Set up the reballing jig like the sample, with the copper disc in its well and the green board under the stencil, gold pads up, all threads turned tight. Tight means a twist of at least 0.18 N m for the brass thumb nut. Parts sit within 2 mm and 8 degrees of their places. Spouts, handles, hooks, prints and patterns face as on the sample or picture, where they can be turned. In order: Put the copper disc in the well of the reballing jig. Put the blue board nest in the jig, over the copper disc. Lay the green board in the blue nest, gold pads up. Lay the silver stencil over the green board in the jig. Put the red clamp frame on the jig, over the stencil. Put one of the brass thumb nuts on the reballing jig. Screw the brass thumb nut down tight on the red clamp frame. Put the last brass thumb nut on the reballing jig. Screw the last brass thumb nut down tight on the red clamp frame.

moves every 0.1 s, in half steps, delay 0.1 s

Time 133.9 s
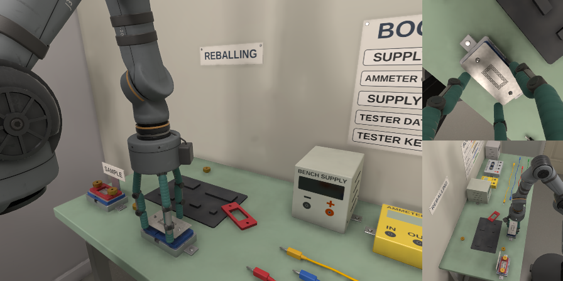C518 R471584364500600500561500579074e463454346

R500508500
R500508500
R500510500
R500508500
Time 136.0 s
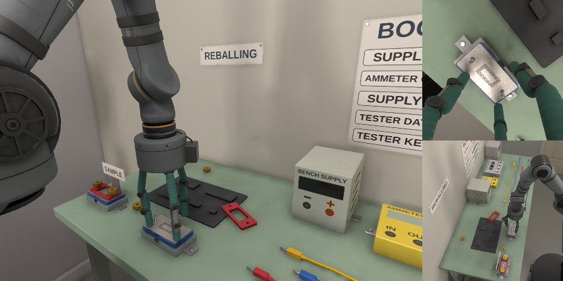C518 R475583366500600500556500583076e465454346

R583500540503466503500
R589504542504464501500
R589504542503464499500
R588506544503466499500
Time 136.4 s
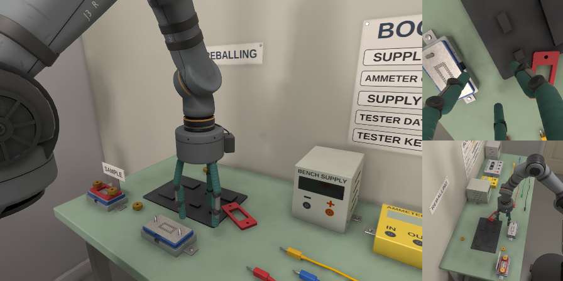C518 R493583375497600501534500594076e475460346

R586506543504466501500
R578508538504468501500
R565510532504474499500
R541512521503484497500
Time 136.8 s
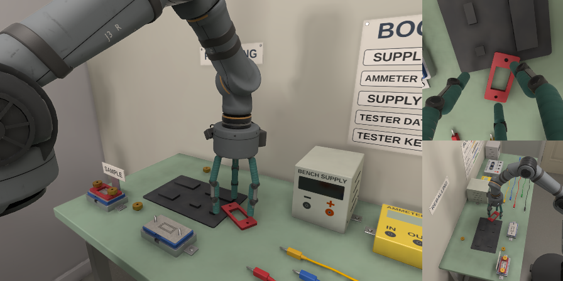C518 R510585384495600502510499600076e485469349

R519512511503492497500
hold
R502502501
hold
